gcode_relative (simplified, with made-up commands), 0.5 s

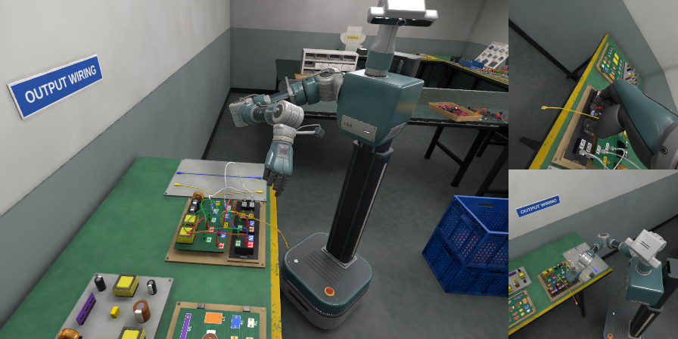R 462 7 940, 11 -10 -99, 66 75 0, 10, tips 15 29 124, 15 65 125, 6 44 75, -10 40 66, -21 39 59. Base. Camera 942 457 1425, -55 -64 -54, -78 62 5

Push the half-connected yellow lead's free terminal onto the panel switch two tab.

G91 G1 X-36.4 Y30.3 Z-79.9 A0.0 B0.0 C0.0 S10.2
